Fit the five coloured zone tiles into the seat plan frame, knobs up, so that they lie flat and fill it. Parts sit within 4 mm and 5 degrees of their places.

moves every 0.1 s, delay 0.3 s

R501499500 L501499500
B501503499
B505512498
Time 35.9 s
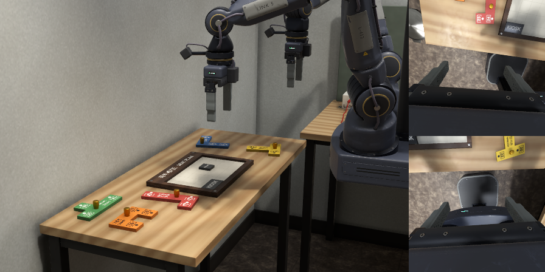C517 R570591692500600500535500594110e626504739 L509593602500600500535500594110e583507595

R501500500 B511525496
B516537494
B520547493
B523554492
B525558491
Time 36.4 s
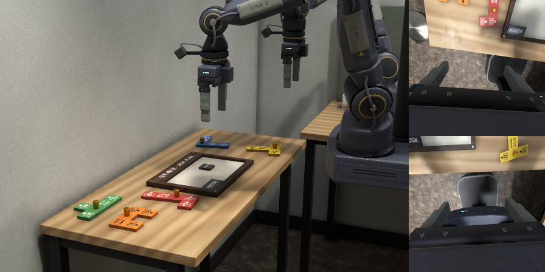C517 R567590689500600500535500594110e623504735 L506592599500600500535500594110e579507592

B525559490
B524557490
B523555491
B520546493
B516538494
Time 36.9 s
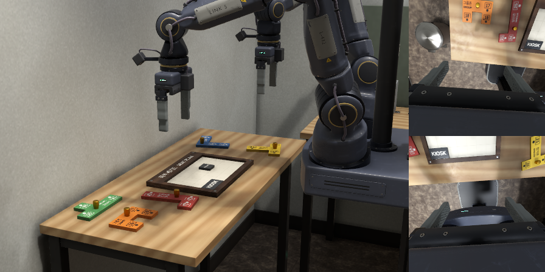C517 R546591669500600500538499592110e604504714 L482593581500600500538500592110e556508572

B511525496
B506513498
hold
hold
hold
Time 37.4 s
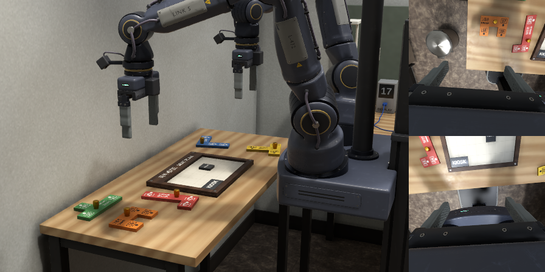C517 R529591653500600500541499591110e589504698 L463593567500600500541500591110e537507557

hold
hold
hold
hold
R503502504500501500460
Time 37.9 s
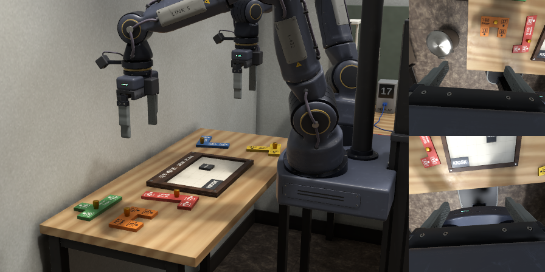C517 R529591653500600500541500591110e588504697 L463593567500600500541500591110e536507556

R505506509500501500460
R510515523500503500460
R515524537500505500500
R520533549500506500500
R523538555500506501460
R525539557500507501460
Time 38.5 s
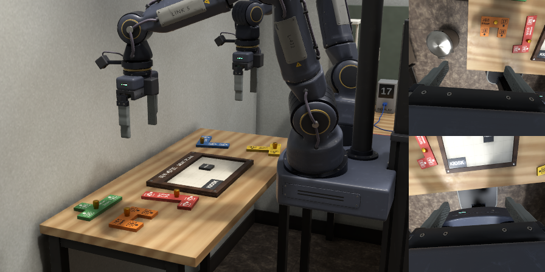C517 R531594658501600500543499590109e590504698 L463593567500600500541500591110e536507556

R525538557500507500464
R524539558500507500500
R524539558501507500500
R524539557501507500500
R524539558501506500500
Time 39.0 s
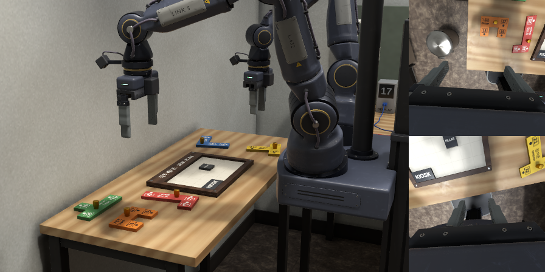C517 R542613686500600499553500585037e600505703 L463593567500600500541500591110e536507556

R523539558501506500500
R523540558501507501500
R522538553501507501500
R519533545501506500500
R512522531
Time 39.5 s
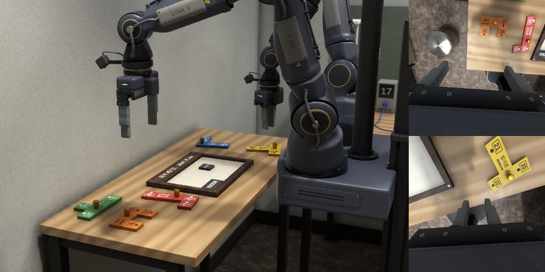C517 R554634716500600499563500578030e596509712 L463593567500600500541500591110e536507556

R506512516501502500500
R502504506
hold
hold
hold
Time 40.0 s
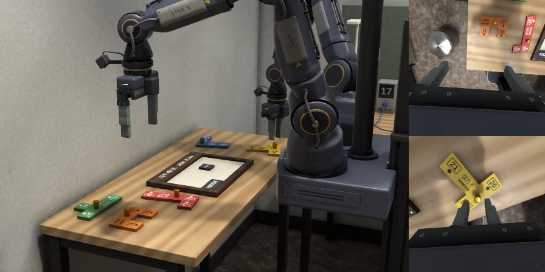C517 R562649735500600500569500572030e591518724 L463593567500600500541500591110e536507556

hold
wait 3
R500508499
R500517499
R500520499
R501517500500500500470
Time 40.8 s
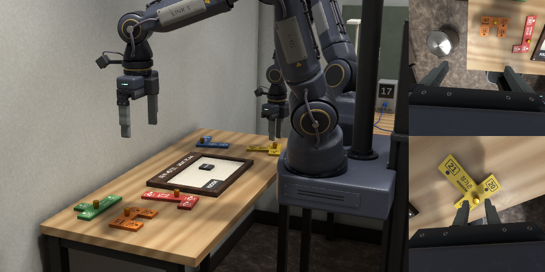C517 R562649736500600500569500572030e591518724 L463593567500600500541500591110e536507556

R501509499
hold
hold
R501500500
hold
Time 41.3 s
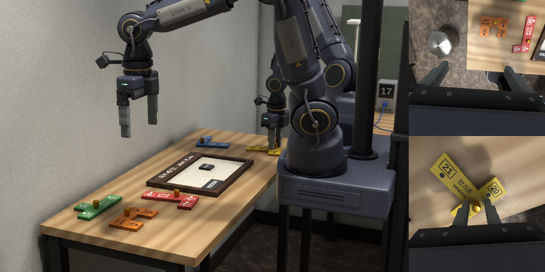C517 R562657735500600500570500572030e584524728 L463593567500600500541500591110e536507556

hold
hold
R500493500
R499485499500499500500
R495476495500495500500
R489473489500488500500
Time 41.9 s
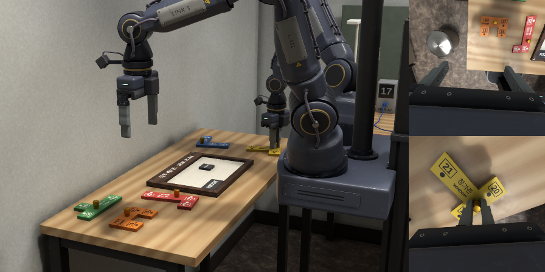C517 R562657735500600500570500572015e584524728 L463593567500600500541500591110e536507556

R476480480500477500500e505492492
R465490470500468500500e489501497
R457497464500463500500e476506498
R453499461499461500500e469509498
R453499460499461501500e467511498
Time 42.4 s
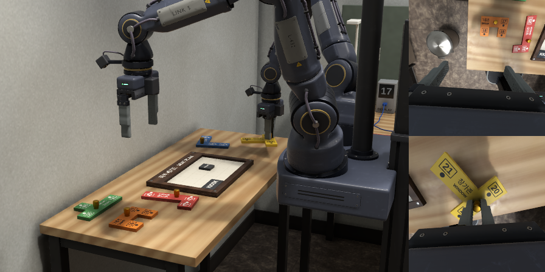C517 R554646729500600500550500587015e590518723 L463593567500600500541500591110e536507556

R454500460500461501500e466513497
R456502462500462501500
R459504465500464500500
R470507475500473501500
R482511484500483501500
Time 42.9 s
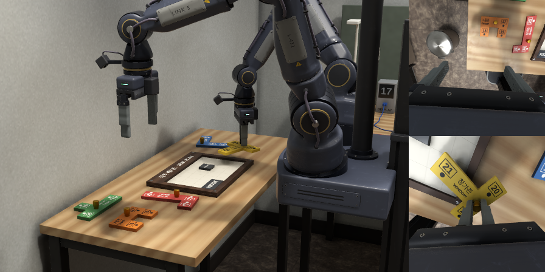C517 R530646709500600500481500598015e574522722 L463593567500600500541500591110e536507556

R493510493499492501500
R499506498499497500500
hold
R501500500
R501500500
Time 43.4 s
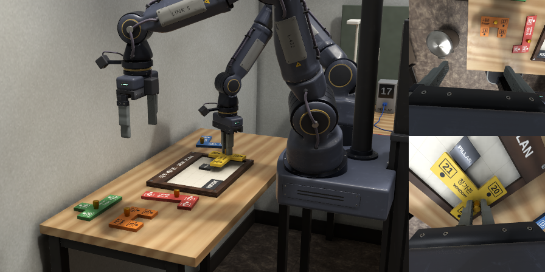C517 R518651699500600500448500585015e561530720 L463593567500600500541500591110e536507556

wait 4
R502499500
hold
hold
hold
R501500500
hold
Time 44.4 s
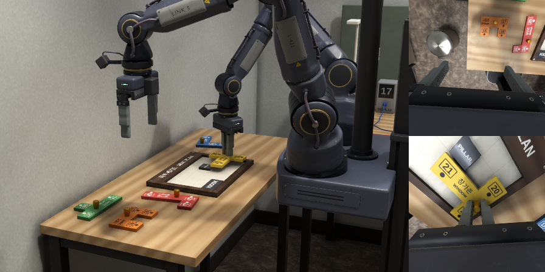C517 R519651699500600499447501585015e561530721 L463593567500600500541500591110e536507556

R501502500
R501504500
R501505500
R501505500
R501504500
R501504500
R501504500
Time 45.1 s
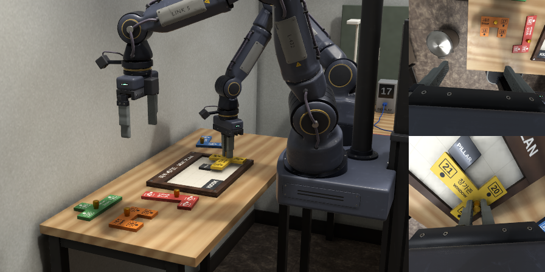C517 R519653699500600499447501585015e560531721 L463593567500600500541500591110e536507556

hold
hold
R501499500
hold
hold
hold
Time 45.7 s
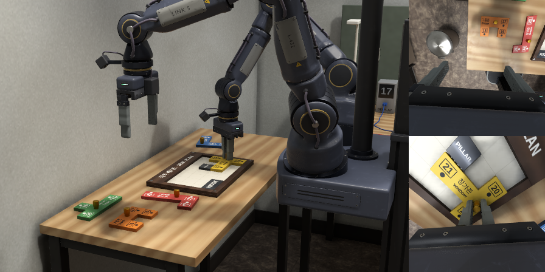C517 R519655699500600500447500585015e559532721 L463593567500600500541500591110e536507556

R501500500500500500515
hold
hold
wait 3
R500497500
R501493500
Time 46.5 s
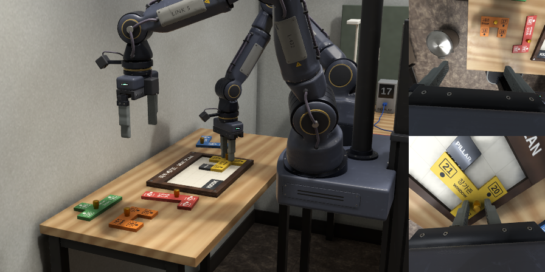C517 R519655699500600499447501585030e559532721 L463593567500600500541500591110e536507556

R501489501
R500484502
R497483510
R491489524500499500500
R484495541500498500500
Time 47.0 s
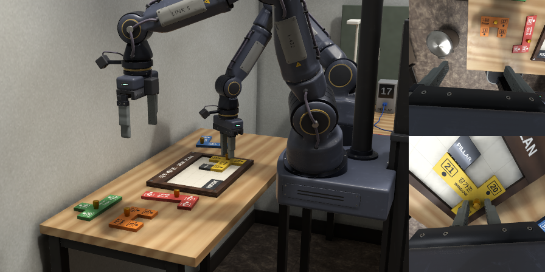C517 R519652700500600499447501585030e560531721 L463593567500600500541500591110e536507556

R478499556500497500500
R473499566
R472500570501498501500
R473501567501497501500
R476502562501497500500
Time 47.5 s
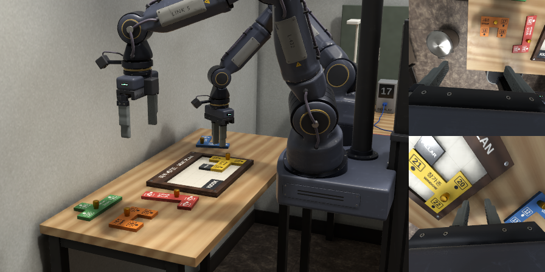C517 R511648719501600499445501583030e565533727 L463593567500600500541500591110e536507556

R481502547500498500500
R488502530
R495501513501499501500
R499500504
R500499501
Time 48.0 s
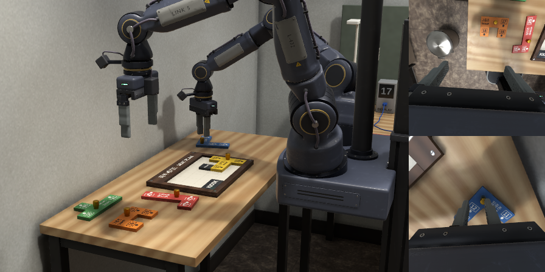C517 R498649750501600499442501581030e563548736 L463593567500600500541500591110e536507556

hold
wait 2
R501509499
R501517499
R501520499
R501516500500500500470
